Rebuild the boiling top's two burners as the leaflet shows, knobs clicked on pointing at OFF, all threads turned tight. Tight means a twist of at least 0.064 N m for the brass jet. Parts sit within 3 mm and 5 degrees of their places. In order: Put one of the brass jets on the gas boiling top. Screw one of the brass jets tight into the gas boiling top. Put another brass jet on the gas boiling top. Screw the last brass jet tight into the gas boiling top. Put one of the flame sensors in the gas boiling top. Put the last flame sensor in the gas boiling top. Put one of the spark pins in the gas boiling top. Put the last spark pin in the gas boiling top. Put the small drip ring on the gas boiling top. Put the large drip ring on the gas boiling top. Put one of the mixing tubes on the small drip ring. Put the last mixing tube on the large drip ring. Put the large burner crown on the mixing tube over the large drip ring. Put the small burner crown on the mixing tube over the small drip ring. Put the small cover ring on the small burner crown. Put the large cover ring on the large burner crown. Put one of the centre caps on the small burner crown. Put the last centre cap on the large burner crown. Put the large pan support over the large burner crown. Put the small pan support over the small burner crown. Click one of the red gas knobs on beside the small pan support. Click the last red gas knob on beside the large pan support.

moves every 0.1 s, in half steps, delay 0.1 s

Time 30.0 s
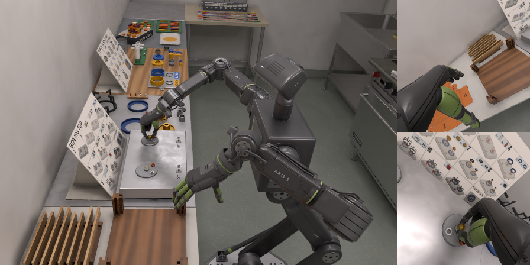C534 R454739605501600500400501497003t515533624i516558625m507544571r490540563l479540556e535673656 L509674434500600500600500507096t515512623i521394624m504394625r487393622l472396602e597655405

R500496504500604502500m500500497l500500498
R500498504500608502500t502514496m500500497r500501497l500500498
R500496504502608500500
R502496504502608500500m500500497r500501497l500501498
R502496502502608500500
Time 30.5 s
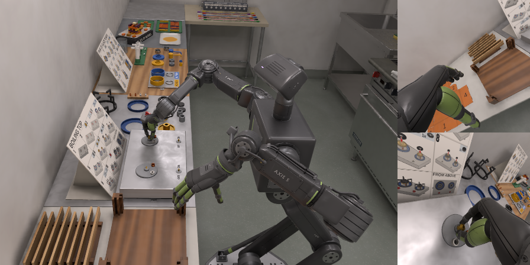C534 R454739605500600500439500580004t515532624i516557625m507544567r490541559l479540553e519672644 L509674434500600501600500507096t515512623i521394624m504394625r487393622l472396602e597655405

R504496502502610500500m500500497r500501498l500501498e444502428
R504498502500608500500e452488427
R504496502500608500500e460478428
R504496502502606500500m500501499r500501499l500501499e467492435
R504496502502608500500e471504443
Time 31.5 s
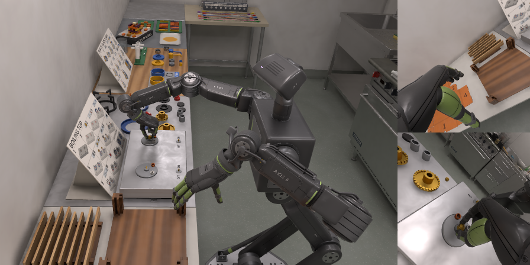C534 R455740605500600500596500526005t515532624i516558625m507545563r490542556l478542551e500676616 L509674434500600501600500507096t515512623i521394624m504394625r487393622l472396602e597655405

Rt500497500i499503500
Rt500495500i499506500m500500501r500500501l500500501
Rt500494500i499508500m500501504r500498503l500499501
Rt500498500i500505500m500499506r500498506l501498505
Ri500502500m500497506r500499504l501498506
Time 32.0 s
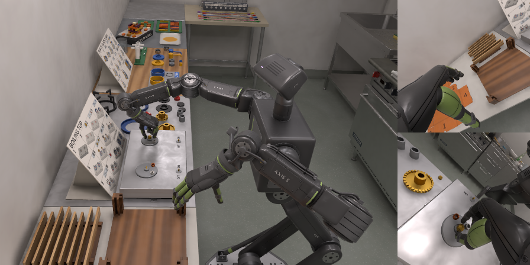C534 R455739605500600500598500519015t515526624i515566626m507545565r490541558l478541552e499677615 L509675434500600501600500507096t515512623i521394624m504394625r487393622l472396602e597655405

Rm499499506l500499504
Rm499500505r500500502l500500503
Rm500500502
Rm500500502r500500502
R502500504r500500502l501500501
Rr500500502
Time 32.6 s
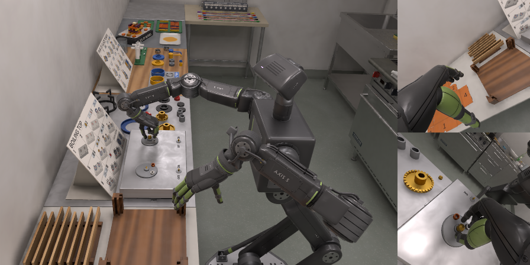C534 R455739605500600500598500519013t515527624i515567626m506543573r490540563l478540558e499677615 L509674434500600501600500507096t515512623i521394624m504394625r487393622l472396602e597655405

Rr500500502
R502498502500472500500r500500502l500499501
R502498502498428500500
R500498502498400500500
R500496504500392500500e515460523
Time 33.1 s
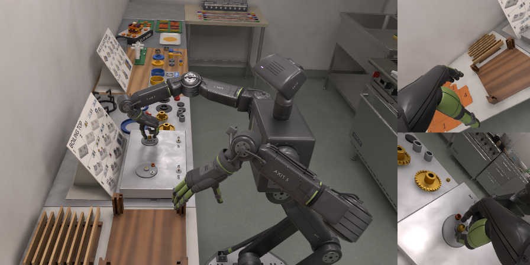C534 R455740605500600500590500543013t515527624i515567626m506543574r490540566l479539559e500675616 L509674434500600501600500507096t515512623i521394624m504394625r487393622l472396602e597655405

R497498510500392502500
R492498519500390502500
R495502509500390498500
R500500502500390500500
R502498498498392500500e545476559
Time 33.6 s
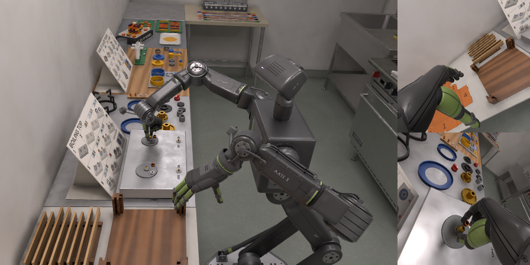C534 R454740606500600500511500599013t515527624i515567626m506543574r490540566l479539560e506666626 L509674435500600500600500507096t515512623i521394624m504394625r487393622l472396602e597655405

R504498498498390500500e554498572
R502498498500390500500
R500498500498392500500
R500500500498392498500e575534576
R502500500498392500500t499500500i500498500
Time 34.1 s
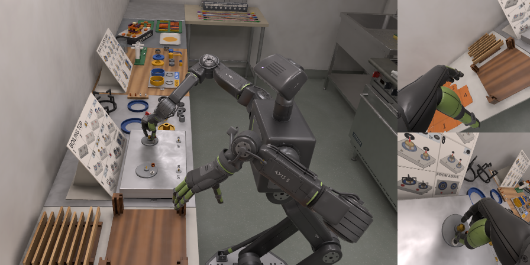C534 R454739605500600500421500561012t515528624i515567626m506543574r490540566l479539560e521665645 L509675434500600501600500507096t515512623i521394624m504394625r487393622l472396602e597655405

R502500502498400500500t499504500i500495500
R500498502498414500500t500504500i500494500
R500500500498424500500t500504500i500494500
R500498500498446500500t501504500i501494500
Rt500499500i501494500
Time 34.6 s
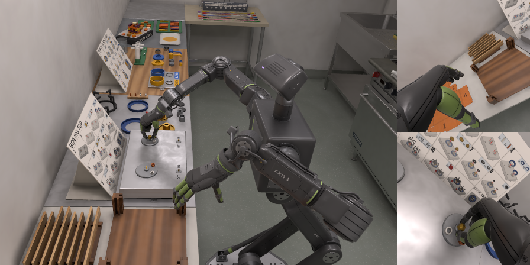C534 R454739605501600500402501479006t515531624i515561626m506543574r490540566l479539560e535672656 L509674434500600501600500507096t515512623i521394624m504394625r487393622l472396602e597655405

Rt500502499i501496498
R500498502500500500500t500508497i501491496m500500498r500500498l500500498
R502500502500520500500t501515496i502487495m500500497r500500497l501500497
R502498502500550500500i502487495m500500497e492512497
R500496502502572502500t501514496m500500497r500500497l501501497
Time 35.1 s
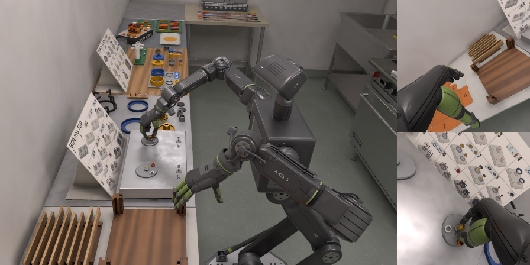C534 R454740605501600500403501474004t515532624i516558625m506544572r490540564l479539558e536672657 L509674434500600501600500507096t515512623i521394624m504394625r487393622l472396602e597655405

R500498502502586502500i502486495m500500497r500500497
R500498504500600502500m500500497l500500498
R500498504500606500500m500500497r500500497l500500498
R500496504502610500500
R502496504502610500500i502488496m500500497r499501497l500501498e428490430
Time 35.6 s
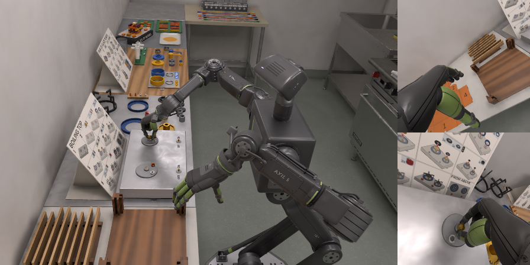C534 R454740605500600499415501553004t515532624i516558625m506544568r491540560l479540554e524673649 L509674434500600501600500507096t515512623i521394624m504394625r487393622l472396602e597655405

R502496504502610500500
R502496504502610500500m500500497l500501498
R504496504502608500500t502514496r500501498e452500433
R504498504500608500500e458484430
R504496504500608500500m500501499r500501499l500501499e464484434
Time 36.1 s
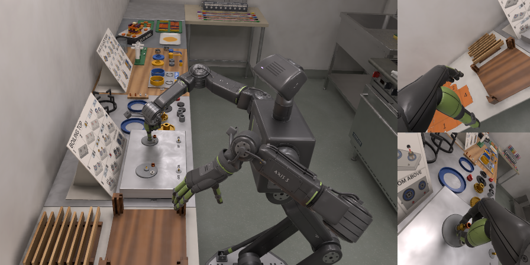C534 R454740605500600500499500600004t514532624i516557625m506544564r490541557l478541551e508673631 L509675434500600501600500507096t515512623i521394624m504394625r487393622l472396602e597655405

R504496502500608500500e471496441
R504496502500608500500
R504496502500608500500
R502496502500604500500t503512496i502490496r500501500e487528475
R502496502502576500500t501505499i501496499
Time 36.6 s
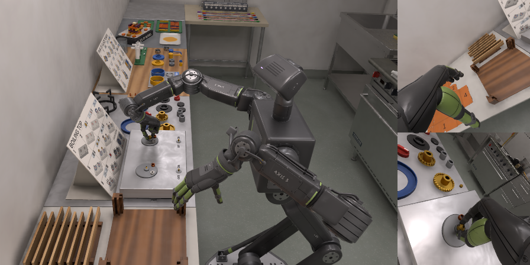C534 R455740605500600500584500554004t514532624i516557625m507545563r490542556l478542551e500674617 L509675434500600501600500507096t515512623i521394624m504394625r487393622l472396602e597655405

R502496502502538502500t500499500i500501500r500499500
R502496502500514502500t500497500i499502500r500499500
R502496502498500500500t500495500i499504500
R502498502498464500500t501494500i499508500m500498503r500500503l500499503
R500500504500420500500t501497500m500499503r500499504
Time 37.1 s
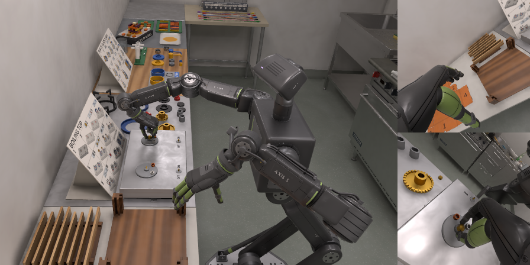C534 R455739605501600500598499520009t514529624i516560626m507545563r490542556l478542550e499676615 L509674434500600501600500507096t515512623i521394624m504394625r487393622l472396602e597655405

R500498504500396500500t501500500i500504500m500499507r500499507l501498506
R500498504500390500500m500500506l500499503
R497498512500392502500m500500503r500500504
R494500517500390500500m500500502l500500502e529460543
R499502506498390498500m500500502r500500502
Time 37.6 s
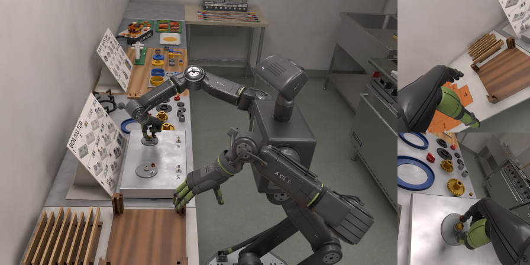C534 R454739605500600500547500588014t515527624i515567626m507543570r490540564l478540556e503669621 L510675433500600501600500507096t515512623i521394624m504394625r487393622l472396602e597655405

R500498500498390500500
R502498498498390500500m500500502l501500501
R504498498500390500500m499500502l501500501e555506574
R502498500500392500500
R500500500498392500500l500499501e571530581
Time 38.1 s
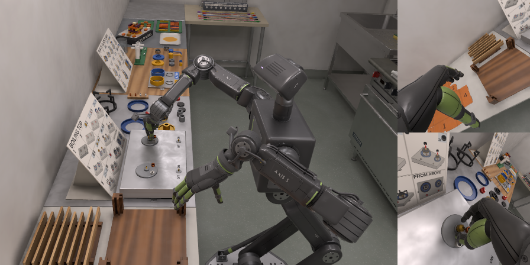C534 R454739605500600500448500586014t515527624i515567626m506543573r490540566l479540558e515664637 L509674434500600501600500507096t515512623i521394624m504394625r487393622l472396602e597655405

R500500500498392500500
R502500500498392500500t500502500i500496500
R502498500498402500500t500504500i500494500
R502498502498418500500i500494500
R500500500498428500500t499504500i500494500
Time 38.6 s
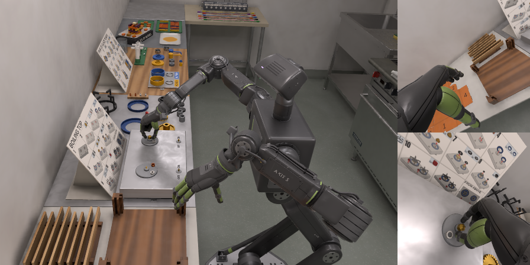C534 R454739605500600500400500504009t515530624i516564626m506543574r490540566l479539559e532670654 L509674434500600501600500507096t515512623i521394624m504394625r487393622l472396602e597655405

R498498500498452500500t499504500i500494500
R498498502500480500500t500499500i501493499
Rt500503499i501496498
R502500502500502500500t500509497i501492497m500500498r500500499l500501499
R504500502500526500500t501515495i502487495m501500497r500500497l501500497e498510500
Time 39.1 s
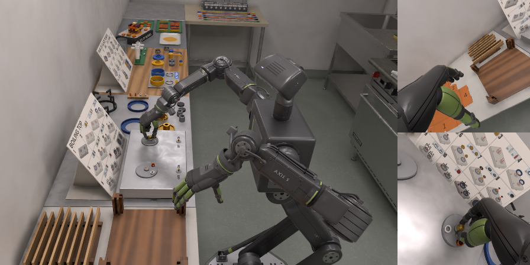C534 R453739605500600500405500469005t515530625i516558626m506543574r490540566l479539559e536671656 L509674434500600501600500507096t515512623i521394624m504394625r487393622l472396602e597655405

R502498502500556500500t501516495i502486495l501501497e487518495
R500498502500576500500t502514496m500500497r500500497
R500498502502590500500m500500497r500500497l500500498
R500496504502602502500m500500497r500500497l500500498
R500496504502608502500m500500497r500500497l500500498e431484445
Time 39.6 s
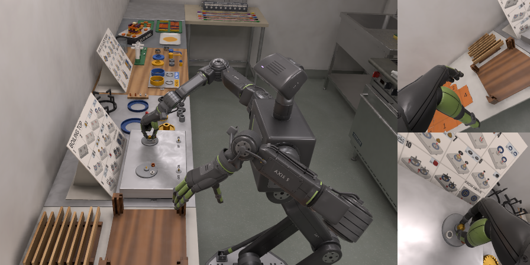C534 R454740605501600500402501520003t515532624i516558625m506544570r490540562l479540556e530673654 L509674434500600500600500507096t515512623i521394624m504394625r487393622l472396602e597655405

R502496504502608500500
R502496504502608500500m500500497r500501497l500501498
R502496504502610500500
R502496504502610500500m500500497l500501498
R504496504500608500500m500501498r499501499e452494431
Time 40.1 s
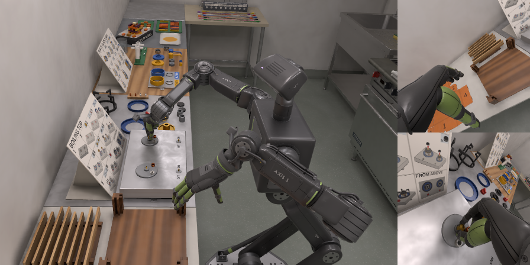C534 R454740605500600500464500593004t515532624i516557625m507544565r490541558l479541553e512672637 L509674434500600501600500507096t515512623i521394624m504394625r487393622l472396602e597655405

R504496502500606500500e460474428
R504496502502608500500e466486433
R504496502502610500500m500501499r500501499l500501499e471506443
R502496502500608502500e479512456
R502496502500606502500
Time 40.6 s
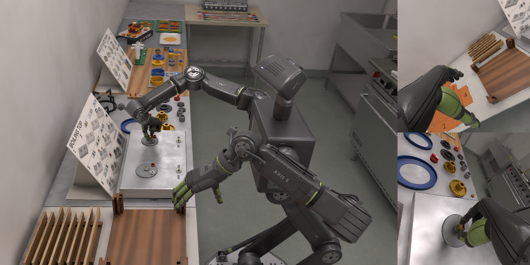C534 R454740605501600500560499580005t515532624i516557625m507545563r490542556l478541551e502671620 L509675434500600501600500507096t515512623i521394624m504394625r487393622l472396602e597655405

R502496502500600502500t502511497i502490497
R502496502500568500500t501504499i501497499
R502496502500532500500t500499500i500501500
R502496502500512500500t500497500i499503500
Rt501495500i499504500
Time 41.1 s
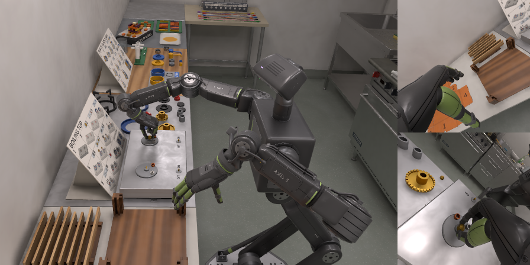C534 R455740605500600500598499520006t514531624i516559626m507546563r490542556l478542551e499676615 L509674434500600501600500507096t515512623i521394624m504394625r487393622l472396602e597655405

Rt501494500i499508499m500500502r500499504l500500503
Rt501497500i500506500m500497505r500499503l500499504
Rt501500500i500504500m500498508r500498507l501497506
R502498502500496500500m500499504r500500504l501499503
R502498502500484500500t500501500m500500502r500500504
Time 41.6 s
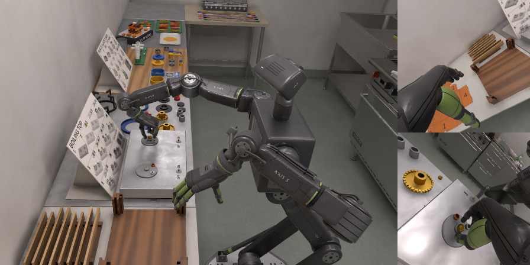C534 R455739605501600500598499519015t515526624i515567626m507543568r490541560l478541555e499676615 L509675434500600501600500507096t515512623i521394624m504394625r487393622l472396602e597655405

R502498502500466500500m500500502r500500502l500500502
R502498502500440502500r500499503
R500498502498416500500m500500502r500500502
R500498504498406500500m499500502r500500501l500500501
R499498508500404500500m499500502e517464526
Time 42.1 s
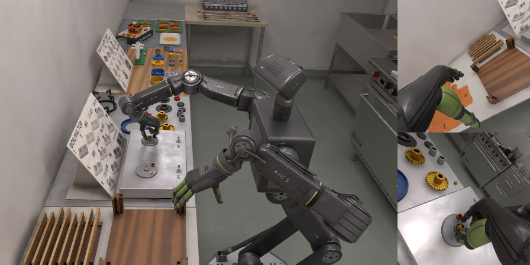C534 R455739604500600500581500558014t515526624i515568626m507543571r490540565l478540558e500673617 L509675434500600501600500507096t515512623i521394624m504394625r487393622l472396602e597655405

R494500515502404502500i501498500m500500502
R495502511500402500500i500499500m500501502l501499501
R500500504498404500500
R502498500498406500500
R504498498500406500500
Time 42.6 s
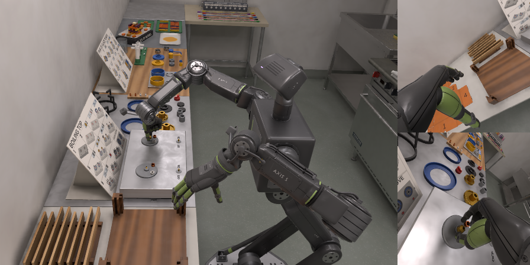C534 R454740606500600500505500600014t515526624i515567626m506543574r490540566l479539560e507665627 L509675435501600500600499507096t515512623i521394624m504394625r487393622l472396602e597655405

R502498498500404500500t500505500i500494500e548504565
R500498500498404500500
R500498502498412500500t500505500i500494500
R500498502500444500500t500499500i501494500
Ri501494500
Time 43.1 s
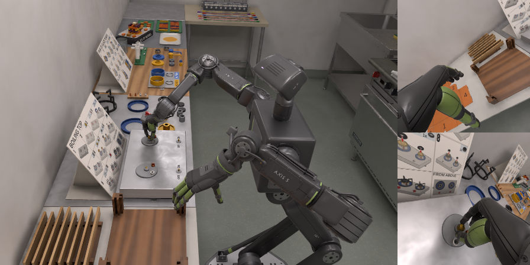C534 R454739605500600500426500567007t515530624i515561626m506544575r490540566l479539560e520665643 L509674434500600501600500507096t515512623i521394624m504394625r487393622l472396602e597655405

Ri501494500
R502500500500508500500t500505499i500495498m500500499
R502500502500542500500t501511498i502491496m500500497r500500498l500501498
R504498502500578500500t501516496i502486494r500500497l501500497
R504498502500596500500m500500497r500500497l501500497
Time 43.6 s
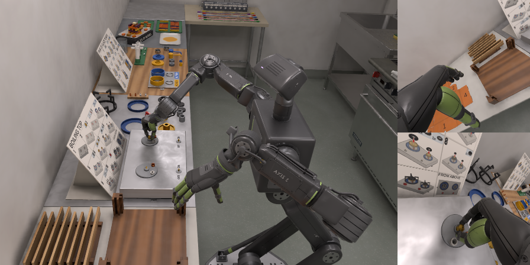C534 R454739605500600500429500570005t515530624i516557626m506544573r490540565l479539559e519665643 L509674434500600501600500507096t515512623i521394624m504394625r487393622l472396602e597655405

R502498502502600500500i503485495m500500497r500500497l501500497
R502496502502600500500m500500497r500500497e450510433
R504496502502600500500t503515496m500500497r500500497l500500498
R504498500500600502500i501486494m500500497r500500497l500500498
R502498500500598502500
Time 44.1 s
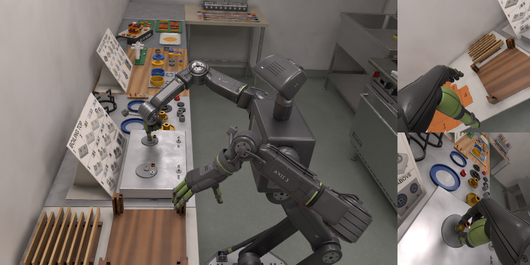C534 R454739605501600500513500599004t513531624i518556626m506544569r490540560l479539555e506668626 L509675434500600501600500507096t515512623i521394624m504394625r487393622l472396602e597655405

R502498502500600500500t505514495m500500497r500501498l500501498e477514454
R502496500500598500500
R502496500502598502500i502486495m500500497r499501498
R502496500500592502500t503510497i501489496
R502496502500564500500t500503500i500496499m500500501r500500501
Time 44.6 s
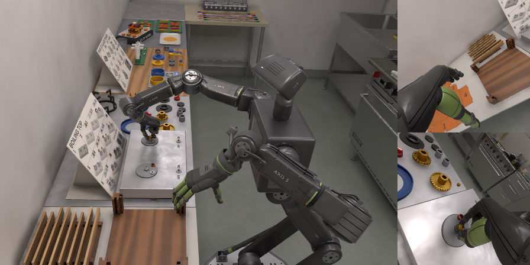C534 R455740605500600500587500549004t515532624i517557626m506544564r490541557l479540552e500674616 L509675434500600501600500507096t515512623i521394624m504394625r487393622l472396602e597655405

R502496502500530500500t499499500i500501500
R502496502500510502500t499497500i500503500
R502498502500496502500t500495500i500504500
R500498502500460500500t500493500i499509499m500499503r500500502l500500503
R500500504500422500500t501498500i499507499m500498504l500499503
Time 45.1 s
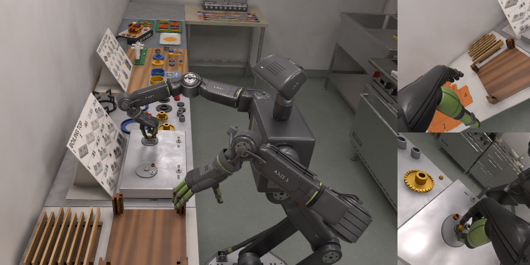C534 R455739605500600500598500522009t514528624i516560626m506544565r490541558l479540552e500676616 L509674434500600501600500507096t515512623i521394624m504394625r487393622l472396602e597655405

R500498504498402500500i499504500m500498504r500501504e510464515
R502498504500400498500m500499504r500500504l501498503
R503500506500402500500m500500502
R501500506498402500500m500500502l500500502
R500500504500402500500m500501502r500500502l500500502
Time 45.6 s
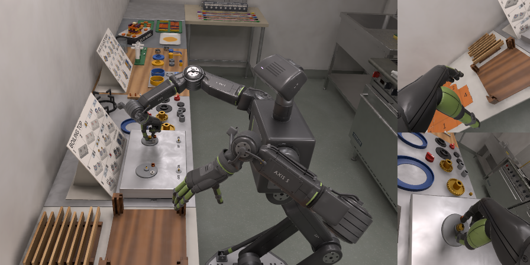C534 R454739605500600500549500587013t515526624i515566625m506542571r490541563l479538557e503669621 L509675434500600501600500507096t515512623i521394624m504394625r487393622l472396602e597655405

R500500502500402500500
R500498500498402498500
R500498500498402498500t500505500i500494500m500501502r500499501l500501501e546500565
R500498500500402500500
R500498500500410500500i501493499
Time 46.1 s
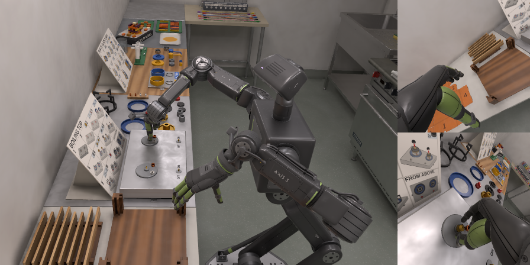C534 R454739605501600500460500592012t515527624i515566626m507543573r491541566l479538559e513664635 L509674434500600501600500507096t515512623i521394624m504394625r487393622l472396602e597655405

R502498502500444500500t500499500i501493500
R502498502498480502500
hold
R502500500500500500500t501506499i501495498m500500499
Rt501512497i502490495m500500497r500500497l500500498
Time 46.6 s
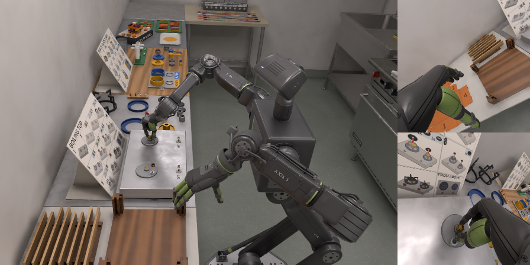C534 R454739605500600500425500566007t515528624i516558626m507543574r491540566l479539560e520665644 L509674434500600501600500507096t515512623i521394624m504394625r487393622l472396602e597655405

Rt501515496i502486494l501500497
Rm500500497r500500497
Rm500500497r500500497l501501497
Rm500500497
R502496500m500500497r500500497l500500498
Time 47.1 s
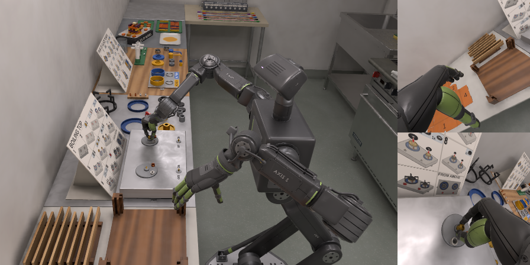C534 R454739605500600500425500566004t515532624i516557625m507544570r491540562l479539556e520665644 L509674434500600501600500507096t515512623i521394624m504394625r487393622l472396602e597655405

Rm500500497r499500497l500500498
hold
Rm500500497r500501498l500501498
hold
R502496500500524500500t501517495i503482493m500500497r500501498l500501498
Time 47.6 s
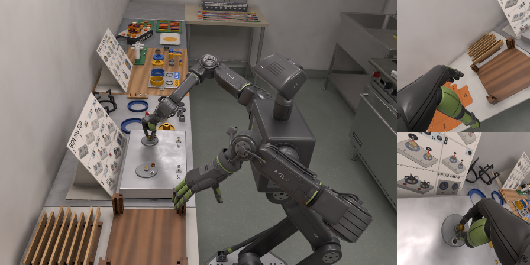C534 R454739605500600500425500566004t515532624i516557625m507544565r490540558l479541553e520665644 L509674434500600501600500507096t515512623i521394624m504394625r487393622l472396602e597655405

R502496502500564500500t502518494i504481492m500501498r499501499
R502496502500592500500l500501499
R502496500502602500500r500502499
R502496500502594502500
R502496500500576502500t507518494e469504453
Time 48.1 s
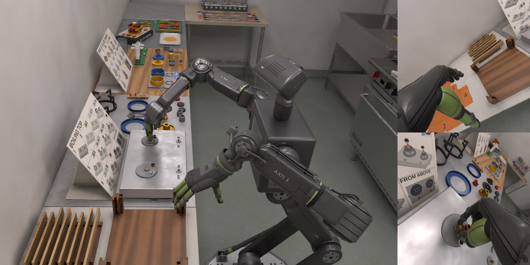C534 R454739605501600500483500599002t511533623i522556625m507545563r490542556l478542551e510666633 L509674434500600501600500507096t515512623i521394624m504394625r487393622l472396602e597655405

R502496502500564500500t510517494
R502494502500558500500
R500496500500558500500
R500496502500558500500t510518494i497482492
R500496502500558502500e485510474
